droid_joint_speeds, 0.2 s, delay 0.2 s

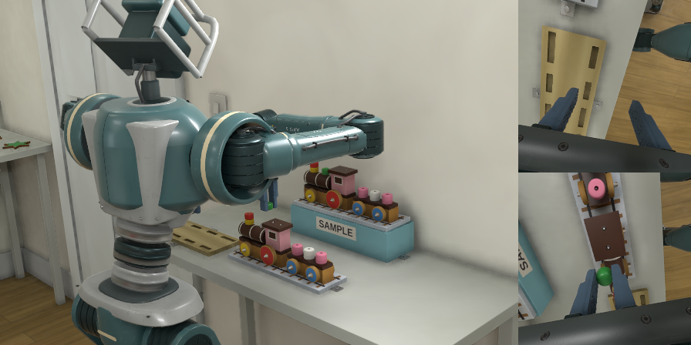R joints 88 16 -92 107 -93 89 7, 368 2 155, 0 -1 -100, -100 10 0, 20. L joints 81 68 -96 140 76 -83 -23, 288 232 112, 0 0 -100, -100 10 0, 70. Torso joints 428. Base. Camera -914 -1175 762, 70 66 -29, 67 -74 -6

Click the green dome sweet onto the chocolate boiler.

[-0.10, -0.05, -0.09, -0.05, -0.12, -0.08, 0.01, 0.84, 0.00, 0.01, 0.00, 0.00, 0.00, 0.01, -0.01, 0.37, 0.000, 0.000, 0.000, 0.00]
